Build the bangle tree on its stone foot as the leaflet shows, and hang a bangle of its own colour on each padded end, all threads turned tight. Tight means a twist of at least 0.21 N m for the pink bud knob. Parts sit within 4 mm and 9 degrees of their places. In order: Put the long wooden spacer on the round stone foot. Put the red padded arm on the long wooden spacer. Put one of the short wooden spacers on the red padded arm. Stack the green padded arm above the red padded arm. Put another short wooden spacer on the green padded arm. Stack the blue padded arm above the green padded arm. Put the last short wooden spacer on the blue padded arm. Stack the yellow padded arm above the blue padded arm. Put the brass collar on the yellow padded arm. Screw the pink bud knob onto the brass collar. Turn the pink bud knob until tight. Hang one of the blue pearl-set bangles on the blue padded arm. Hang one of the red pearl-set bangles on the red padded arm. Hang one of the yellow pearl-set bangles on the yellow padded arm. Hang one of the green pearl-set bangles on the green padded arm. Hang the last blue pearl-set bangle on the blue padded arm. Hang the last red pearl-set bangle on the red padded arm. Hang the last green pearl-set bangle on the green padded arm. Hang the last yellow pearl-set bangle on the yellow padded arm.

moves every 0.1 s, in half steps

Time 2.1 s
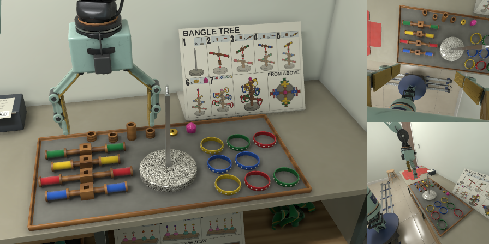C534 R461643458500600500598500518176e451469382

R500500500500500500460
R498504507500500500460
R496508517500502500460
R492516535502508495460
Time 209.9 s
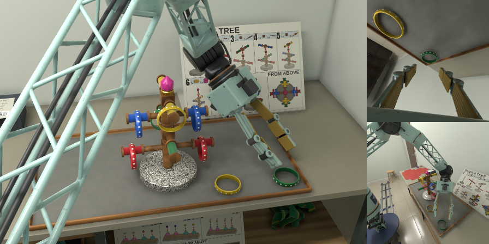C534 R569683489562567458556500583083e489543445

R507518495
R512532493
R515542490
R517548489
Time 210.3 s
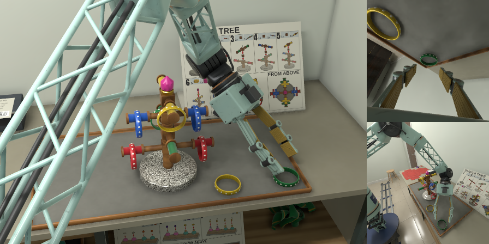C534 R570688487562567458556500583083e491547447

R515544488
R510532492
R505518496
R502508499
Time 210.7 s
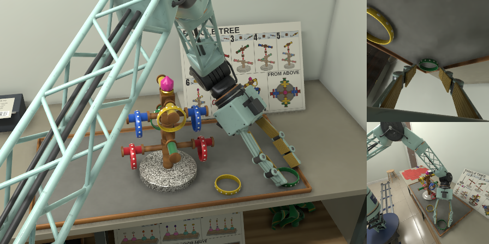C534 R573697485562566458556500583083e494552448

hold
hold
R500500500503500501479
R502502499
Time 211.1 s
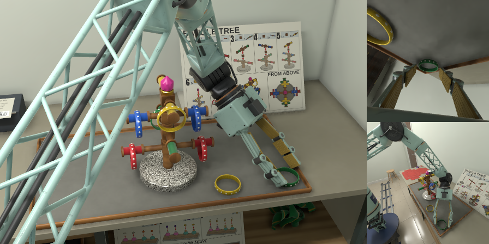C534 R573697485562567458556500583083e494552448

R502502499500500500500
R500502500
hold
hold
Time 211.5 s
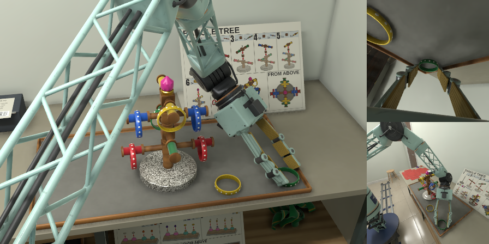C534 R574697485562567458556500583070e494552448

hold
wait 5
R500490500
R499474498
R493452494504502505500
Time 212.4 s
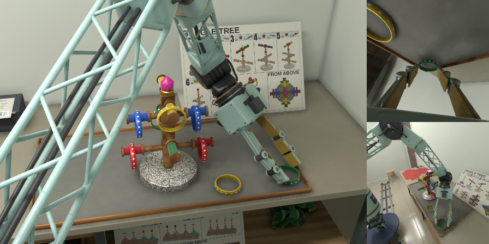C534 R573694485562567459556500583070e494550447

R489440489510504509500
R480440480515506516500
R475448473521510522500
R472458470524514525500
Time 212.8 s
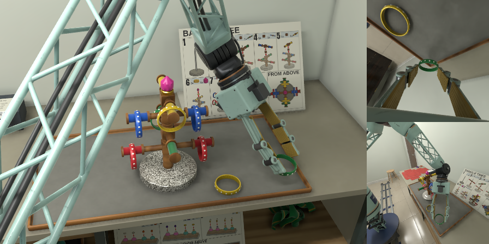C534 R570683481555576464559496581070e494532437

R471466473526516529500
R466472472525516531500
R465474470526516531500
R463476469526516529500
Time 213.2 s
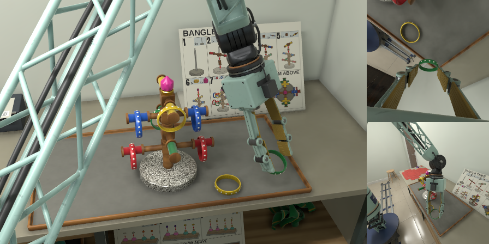C534 R562676475534591477569493572070e497514423

R460478468526516529500
R456480469526518531500
R454480468525518531500
R452482469525518531500
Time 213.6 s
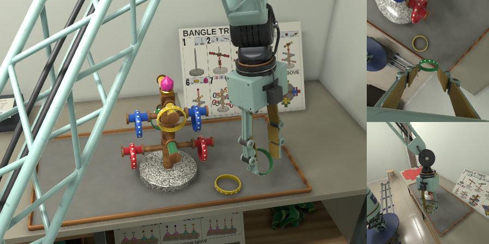C534 R552672468514599492578494562070e500501409

R452484469524518529500
R449484468524518529500
R447486467525518531500
R446488469524518529500
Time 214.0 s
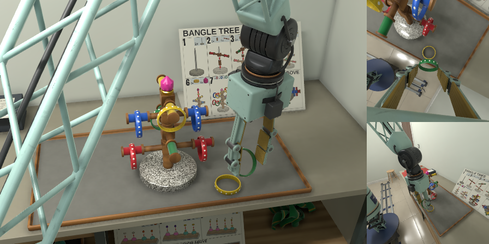C534 R543669462498600506585498552070e503492396

R446490471524518529500
R445492474521518528500
R446492475521518526500
R447494477521518526500
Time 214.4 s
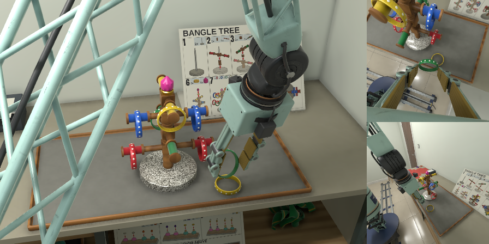C534 R530667455482595525592507539070e505487386

R447496477521516526500
R445496480522516526500
R442498483522518524500
R442500483522520524500
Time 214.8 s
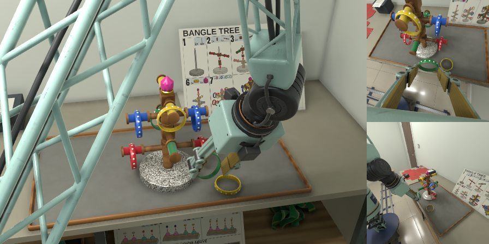C534 R518666451472586542594517528070e509485380

R441502486522520526500
R441504490522518526500
R441506496521516522500
R449508500515512518500
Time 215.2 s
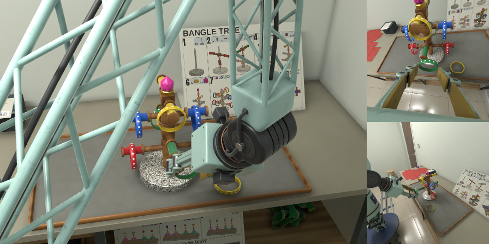C534 R505667448467574558594527518070e514488380

R465506503511506511500
R478504504505502507500
R488502502
R494502502501500502500
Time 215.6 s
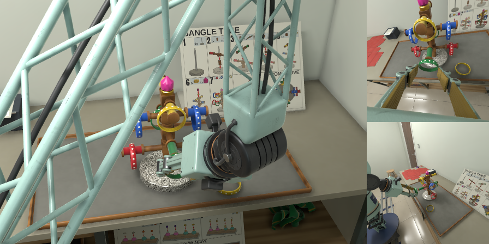C534 R501668449465571561594531517070e516491383

hold
hold
hold
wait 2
R498500507
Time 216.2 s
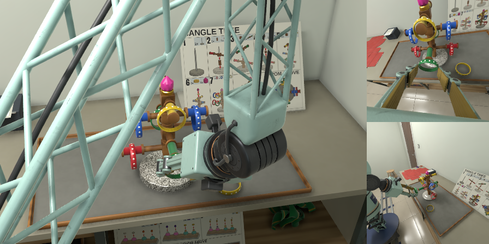C534 R501668449465571562594531517070e517492383

R496502518
R493504537
R492506548
R490510548
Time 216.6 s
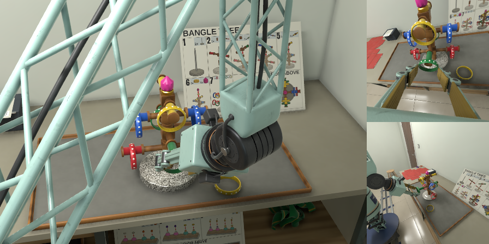C534 R500669456465571561593531518070e514493388

R494512541
R495514527
R499514513
R500508504
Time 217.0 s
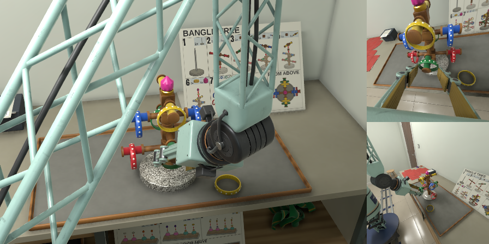C534 R499672462465571561593531518070e513496393

R499502503502502499516
R498500501500500500500
hold
hold
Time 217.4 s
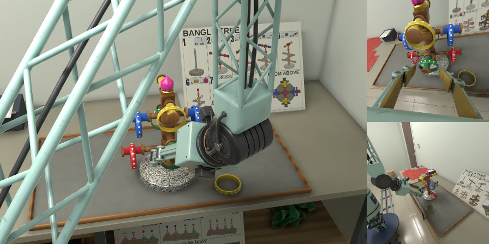C534 R498672462465571562594531517087e514496393

hold
hold
R504494492
R509484484
R516472475
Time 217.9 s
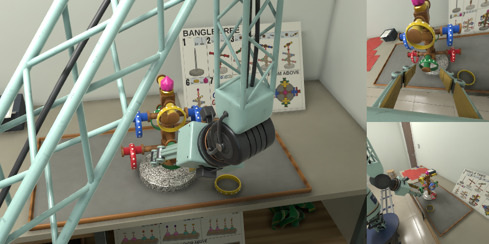C534 R499671461465571562594531518087e514495391

R522466468502496499500
R528472466504490499500
R535484474507482497500
R546500485511476496500
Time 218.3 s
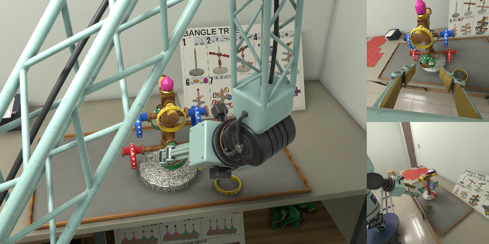C534 R504665455463570562593529522087e517491383

R554510495513470495496
R559520504515468494500
R561528514516468496500
R562534522516470496500
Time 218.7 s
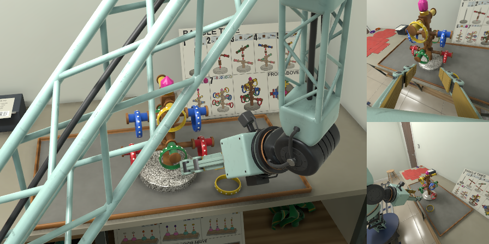C534 R517668455451564559585521548083e531501382

R560538529518470496500
R559538533519472495500
R559540538519472495500
R555540537519472495500
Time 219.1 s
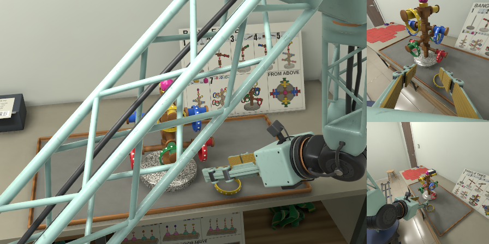C534 R530676462439559553572512569083e545518388

R551538539519474495500
R544532533516480498500
R536524527515484499500
R527516520510492498500
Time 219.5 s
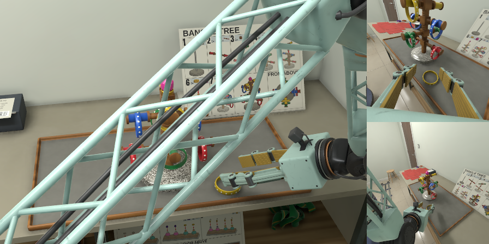C534 R540683468430554547557503582083e553534394

R518508513506498498500
R509502507504502499500
hold
R501500502
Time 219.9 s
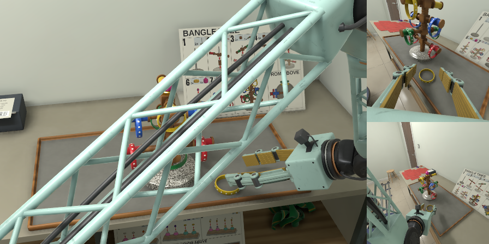C534 R542685470429553547556500583083e555537394

hold
hold
hold
hold
R496508501
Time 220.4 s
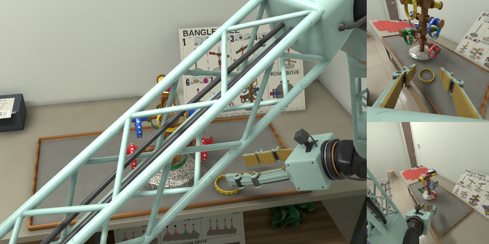C534 R542684470430553548556500583083e555537394

R493516505
R486530509
R482542513
R480548516
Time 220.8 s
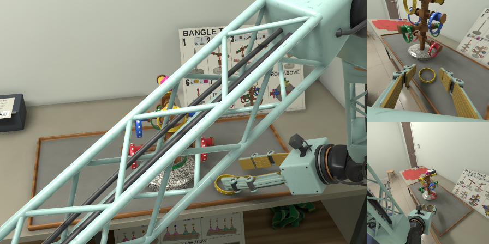C534 R540689472430553547556500583083e555541397

R482542513
R486528507
R491518505
R497508503
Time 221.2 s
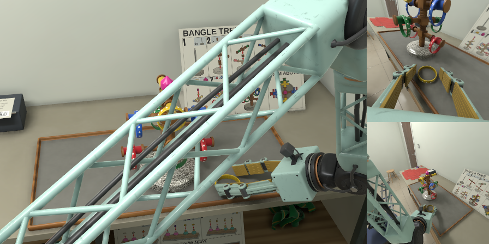C534 R537697474430553548556500583083e556546401

hold
hold
R500500500500500500479
hold
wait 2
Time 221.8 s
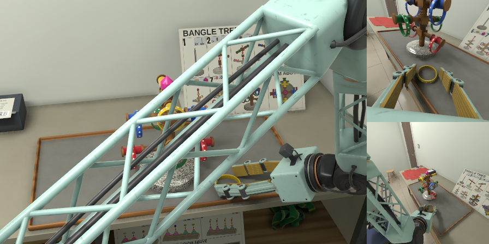C534 R536698474430553548556500583083e556547401

hold
hold
hold
hold
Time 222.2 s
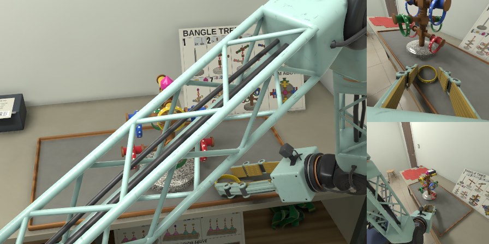C534 R536698474430553548556500583070e556547401

hold
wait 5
R498490501
R501474502
R507450506497500497500
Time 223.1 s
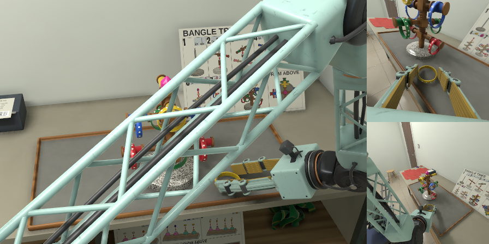C534 R537694475430553548557500582070e555545400

R514434514492500496500
R517428528484504491500
R520432542476506488500
R516440549471508485500
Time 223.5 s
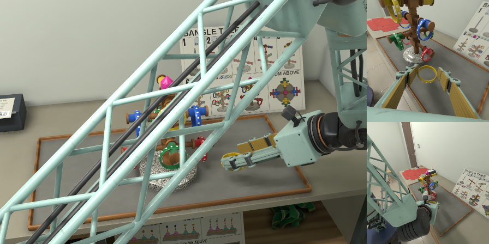C534 R540679481435564542559507580070e546531400

R510450554468510484500
R503456559470512482500
R497458561469512480500
R490460566469512480500
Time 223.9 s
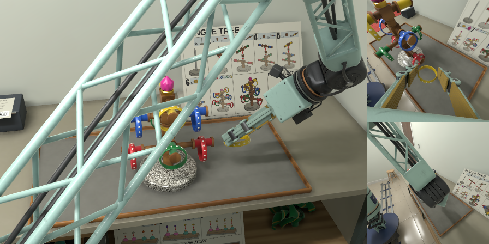C534 R541671492445578532566516573070e531520405

R485464568469514480500
R478468568471514481500
R472468568471514481500
R467472566471512479500
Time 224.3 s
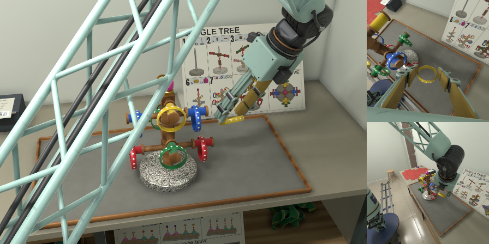C534 R536662508461591515576523560070e517517414

R463474565471512479500
R457476563473514478500
R454476560473514480500
R450476555471512481500
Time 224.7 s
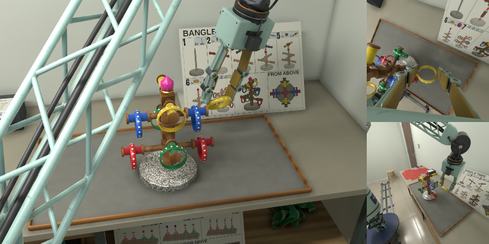C534 R528657519474597501584522549070e502521426

R447480552471512479500
R441482548471512479500
R438480540471512479500
R437480532471512479500
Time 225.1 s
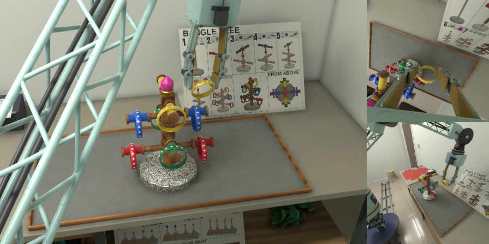C534 R515651530490597480592517535070e489532439

R436482524471512479500
R435482514471512479500
R434482506469510480500
R431480494469510480500
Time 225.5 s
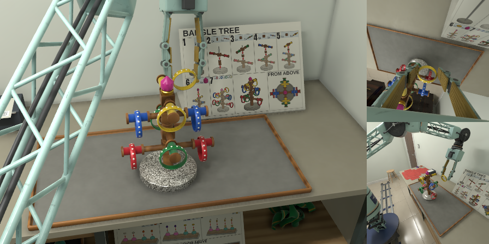C534 R503647533501593464596509525070e475546451

R431480481471510481500
R435478469475508486500
R442478464482504492500
R459484471488502496500
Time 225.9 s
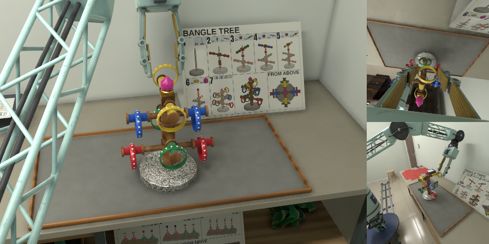C534 R490642528510586450598500519070e464550455

R477490479
R489496489
hold
hold
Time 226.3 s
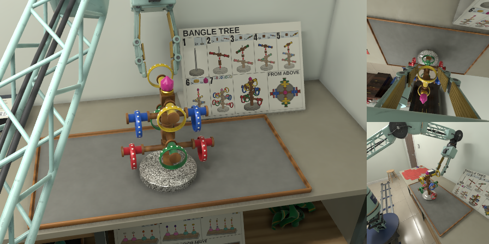C534 R486640525510585448598500518070e462548454

hold
hold
hold
hold
R503500490
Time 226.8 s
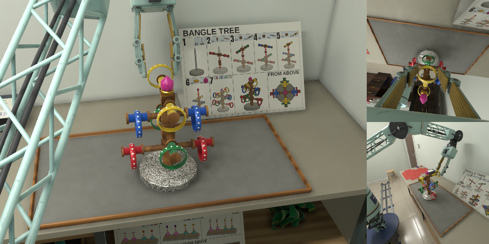C534 R486641525510585448598500518070e462548454

R503502480
R506502464
R508504454
R510506452503502501500
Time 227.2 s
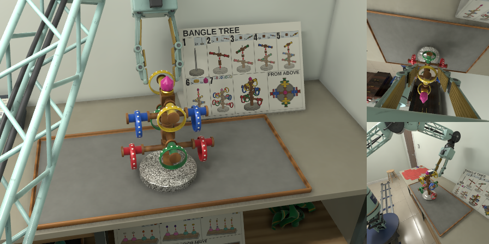C534 R488642517510584447598500519070e462539450

R508510459
R505512473
R502512489
R501508497
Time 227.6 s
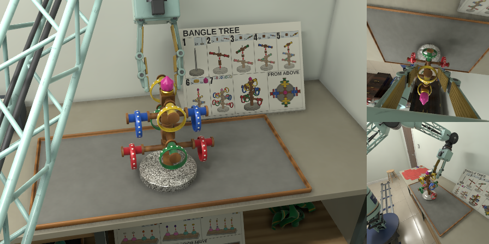C534 R489644512509585448598500518070e463532446

R501504497500500500516
hold
R500500500
hold
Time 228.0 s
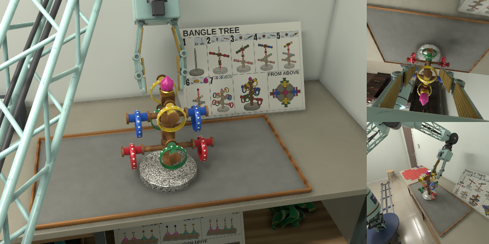C534 R489645512509585448598500518087e464532446

hold
hold
R498492505
R498480511
R497460520
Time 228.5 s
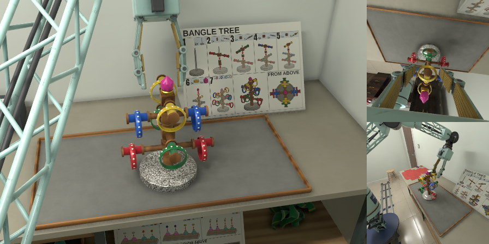C534 R489642514509585448598500518087e463532446

R496444523
R497424514504500500500
R500408500509500501500
R504398483513500501500
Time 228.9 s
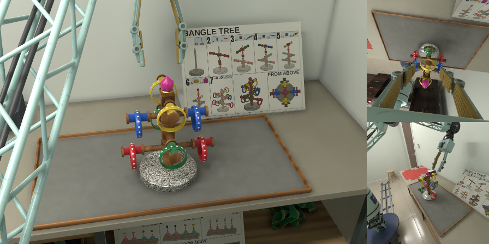C534 R488625515509588453598500518087e463527443

R505402474514498503500
R507404463516500503500
R509404460518500502500
R510406458518500504500
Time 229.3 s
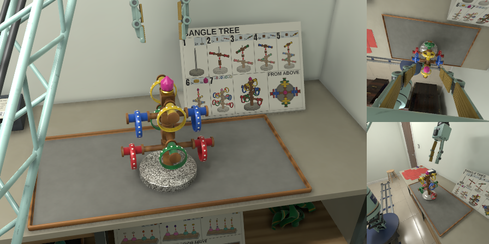C534 R490604508508593464598499519087e463506427

R508408459517500504500
R507416463514502503500
R502426471510502503500
R502450482
